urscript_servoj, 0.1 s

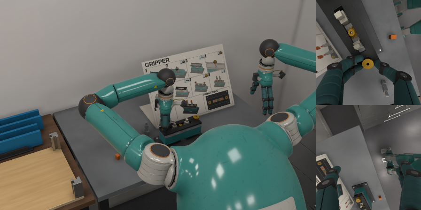R joints 101 109 -38 131 124 -103 -114, 336 -313 188, -1 0 -100, -98 18 1, 126, tips 0 -75 146, 12 74 147, -12 74 147. L joints 120 55 -67 116 -79 96 -115, 426 66 96, 0 1 -100, -92 39 0, 24, tips 0 21 145, 12 -19 146, -12 -20 146. Torso joints 344. Base. Camera -696 543 1060, 76 -30 -57, -37 -93 0
servoj([1.7593, 1.9027, -0.6574, 2.2785, 2.1621, -1.7967, -1.9877]) # right
rq_move(0) # right
set_thumb([0.000, -0.075, 0.146]) # right
set_index([0.012, 0.074, 0.147]) # right
set_middle([-0.012, 0.074, 0.147]) # right
servoj([2.0861, 0.9568, -1.1698, 2.0172, -1.3704, 1.6773, -1.9993]) # left
rq_move(206) # left
set_thumb([0.000, 0.021, 0.145]) # left
set_index([0.012, -0.019, 0.146]) # left
set_middle([-0.012, -0.020, 0.146]) # left
set_torso([0.344])
set_base([0.000, 0.000, 0.0000])

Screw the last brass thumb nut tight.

servoj([1.7600, 1.9018, -0.6568, 2.2790, 2.1626, -1.7975, -1.9860]) # right
servoj([2.0982, 0.9904, -1.1489, 2.0255, -1.3401, 1.6966, -2.0055]) # left
rq_move(182) # left
set_thumb([0.000, 0.027, 0.145]) # left
set_index([0.012, -0.026, 0.146]) # left
set_middle([-0.012, -0.029, 0.146]) # left
set_base([0.000, 0.000, -0.0001])
